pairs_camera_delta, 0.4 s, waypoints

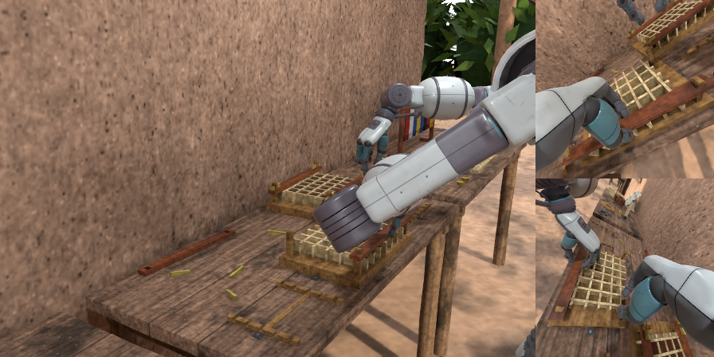R 334 -29 1879, -1 95 30, -81 17 -56, 10, tips 21 37 153, 23 80 155, 8 55 93. L 342 152 1714, 1 95 30, 84 16 -52, 26, tips 21 -33 153, 29 -79 154, 5 -80 154. Base. Camera 754, 0 -95 -30

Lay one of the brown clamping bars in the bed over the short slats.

R: position x=+0 y=+0 z=+0 thumb thumb_x=+0 thumb_y=+0 thumb_z=+1 index index_x=+0 index_y=+0 index_z=-1 middle middle_x=+0 middle_y=+0 middle_z=+0 | L: position x=+0 y=+13 z=+5 rotation rx=+0.1 ry=+0.0 rz=+0.0 grip=-15 thumb thumb_x=+3 thumb_y=-23 thumb_z=-7 index index_x=+0 index_y=+16 index_z=-5 middle middle_x=+0 middle_y=+6 middle_z=-2 | base forward=+0 left=+0 turn_left=+0.0
